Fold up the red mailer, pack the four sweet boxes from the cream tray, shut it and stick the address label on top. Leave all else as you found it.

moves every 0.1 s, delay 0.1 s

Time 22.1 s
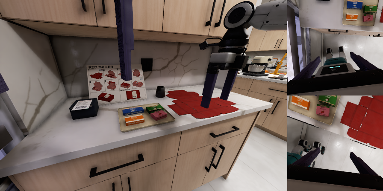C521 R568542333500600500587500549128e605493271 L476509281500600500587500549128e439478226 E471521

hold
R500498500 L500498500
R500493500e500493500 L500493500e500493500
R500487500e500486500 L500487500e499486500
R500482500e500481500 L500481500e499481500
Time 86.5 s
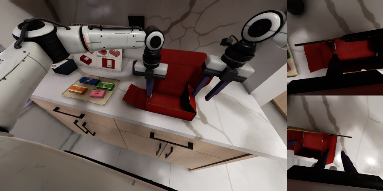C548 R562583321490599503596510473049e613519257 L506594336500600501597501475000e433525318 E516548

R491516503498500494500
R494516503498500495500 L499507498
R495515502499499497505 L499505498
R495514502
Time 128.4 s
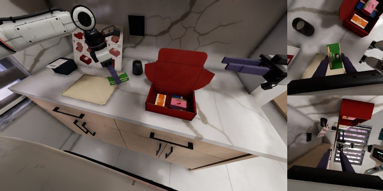C548 R577548335404500527473500404039e620556246 L468581348517598512553501415051e393525302 E516548

L537501481499471500500
L538500481499471499500e530489516
L541501481500473499500e536486516
L544501481500474500500
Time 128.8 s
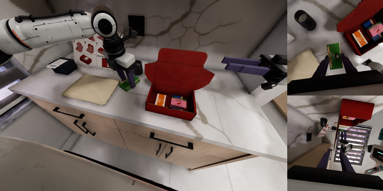C548 R577548335404500527473500404039e620557245 L485582340511598518584501445051e407520310 E516548

L548501483500479500500
L550502487500485499500
L551502490500491499500
L549504493e548497505
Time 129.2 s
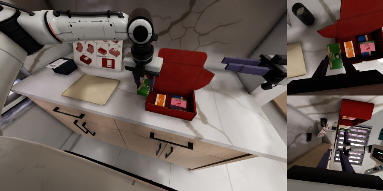C548 R577548335404500527473500404039e620557245 L506582333505598520596501471051e431517316 E516548

L539513496500499499500e536503503
L527523498e524509502
L513531500
L504532501
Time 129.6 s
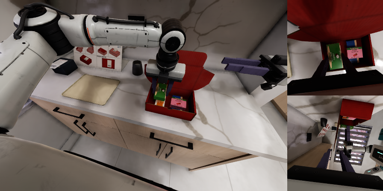C548 R577548335404500527473500404039e620557246 L520588331504598520596501473051e442519316 E516548

L500526501
L499517501500501499515
L499508500
L499502500500500500500
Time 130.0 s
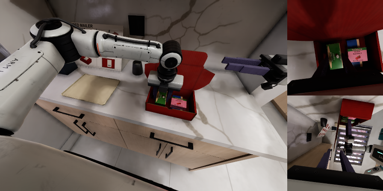C548 R577548335404500527473500404039e620556245 L521600332506598520596500472051e443525318 E516548

hold
L500500500
hold
hold
R478500507499500501496e495509503 L500483500
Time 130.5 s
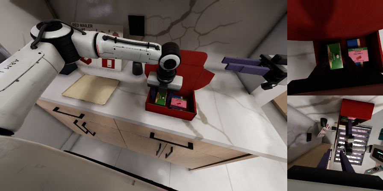C548 R577548335404500527473500404039e620557245 L521600332506598520596500472066e443525318 E516548

R457500515498500501491e487519509 L500465500
R449500518497500501500e482522514 L500458500
R454500516e484516513 L496462501500500500491
R472500510e491507507 L476471508498504498500
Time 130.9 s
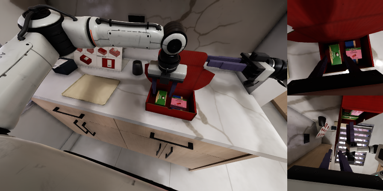C548 R558548342404500527473496404030e613564251 L521584332506598520596500472066e442517316 E516548

R491499503499501500500e497503502 L454481515496507496484
Re500501499 L444486520495509495500
R500500500500500500470 L447486523494511495480
L458486532494512495500
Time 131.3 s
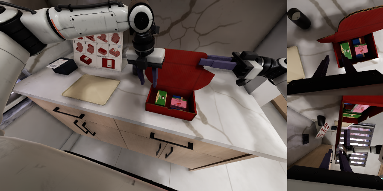C548 R555548342404500527473495404008e613565251 L499576340515598512591491460046e417519313 E516548

R500500498504500499500 L470486542494512495500
R497501489522500494500 L482489546495508496500
R495503480542500489500 L490493542
R494506478552500486500 L496497525
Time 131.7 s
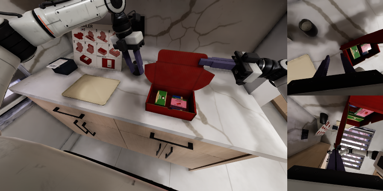C548 R554549338404500527474529408002e613569247 L490571358523597502585481450046e415522313 E516548

R495509480554500485500e500519483
R496511484555500484500e497518486 Le501496499
R497514487556500484500e493520490
R498515492556500484500e489519495
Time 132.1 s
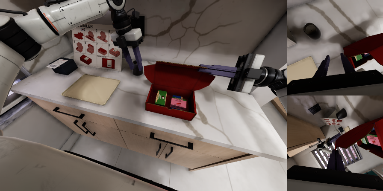C548 R552553330404500528489591461002e612578241 L489571360522597503585482450046e416521314 E516548

R499515497556499484500e487516500
R500515502555499484500
R501515504555500484500
R502514507556500484500 L500500500500501500500
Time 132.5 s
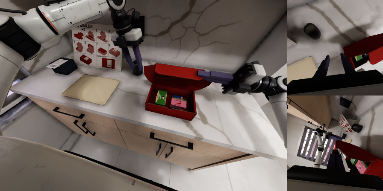C548 R552559330404500527511590543002e606584242 L489571360522598503585482450046e416521313 E516548

R502512509552500486500
R501507506532500491500
R500502502507501498500
R499497497480501505500e508498494
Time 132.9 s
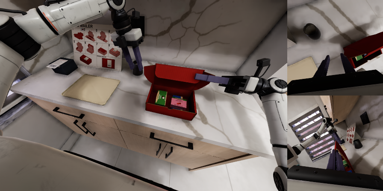C548 R553562332403500526521558579002e602586245 L489571360522598503585482450046e416521314 E516548

R498493494460500511513
R498490495453500513500
R499489497453500513528
R500489500454500513500e513487497
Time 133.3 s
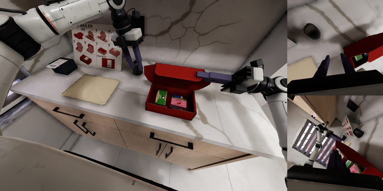C548 R552558330404500527507596526023e607583242 L489571360522598503585482450046e416521314 E516548

R504488500459500512511
R524493494475500506500
R542499489492499497504
R541504490500497485500
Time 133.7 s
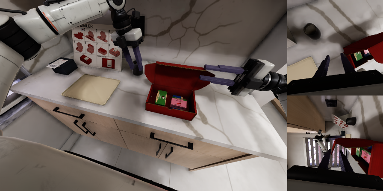C548 R559555329404502527498599486038e611579240 L489571360522597503585482450046e416521313 E516548

R531506494501496475504
R523508496500496470500
R521508497500496469500
R520509499501496470500
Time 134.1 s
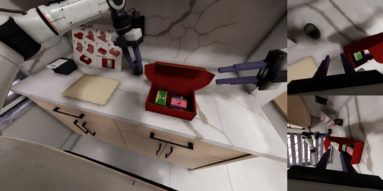C548 R573558326412542521540591488042e619562245 L489571360522598503585482450046e416521314 E516548

R518510500501496470504
R516512503500496469500
R514512507500495469500e496472515
R513514510500495470500e497469512
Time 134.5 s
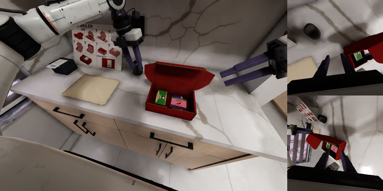C548 R581563327438577516577563493046e618549251 L489571360522598503585482450046e416521314 E516548

R512515513500496470500e494473513
R511516514501496470500e491478515
R510515513501496472500e492479512
R507509508501498483500
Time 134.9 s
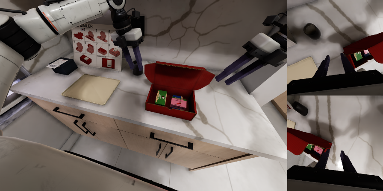C548 R586570333477596514597523499046e615538257 L489571360522598503585482450046e416521313 E516548

hold
R500500500500500499500 L501500500
hold
hold
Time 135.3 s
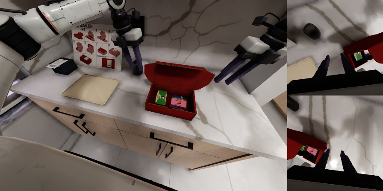C548 R586571333482597514598518499046e614537258 L489571360522598503585482450046e416521314 E516548

R496500503 L505500501
R492500505 L511500501
R492500504 L510500499
R494500501 L505500497
